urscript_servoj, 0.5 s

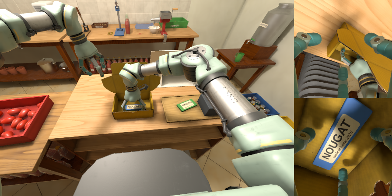R joints 96 2 -117 75 -98 78 48, 531 31 885, 0 0 -100, -100 1 0, 94, tips 0 -55 147, 47 27 147, -47 27 147. L joints 113 25 -117 58 -85 99 -30, 627 201 1084, -1 -18 -98, 90 -44 7, 75, tips 0 45 146, 39 -23 146, -39 -23 146. Torso joints 379. Base. Camera 108 -6 1414, 68 -7 -73, -9 -100 0
servoj([1.6815, 0.0269, -2.0431, 1.3102, -1.7155, 1.3589, 0.8355]) # right
rq_move(87) # right
set_thumb([0.000, -0.055, 0.147]) # right
set_index([0.047, 0.027, 0.147]) # right
set_middle([-0.047, 0.027, 0.147]) # right
servoj([1.9654, 0.4347, -2.0483, 1.0150, -1.4822, 1.7265, -0.5240]) # left
rq_move(121) # left
set_thumb([0.000, 0.045, 0.146]) # left
set_index([0.039, -0.023, 0.146]) # left
set_middle([-0.039, -0.023, 0.146]) # left
set_torso([0.379])
set_base([0.000, 0.000, 0.0000])

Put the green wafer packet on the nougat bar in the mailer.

servoj([1.8566, 0.1525, -1.9969, 1.5111, -1.6688, 1.4474, 0.8381]) # right
rq_move(86) # right
set_index([0.048, 0.027, 0.147]) # right
set_middle([-0.047, 0.028, 0.146]) # right
servoj([1.9656, 0.4329, -2.0483, 1.0147, -1.4824, 1.7266, -0.5227]) # left
set_base([0.000, 0.000, -0.0003])
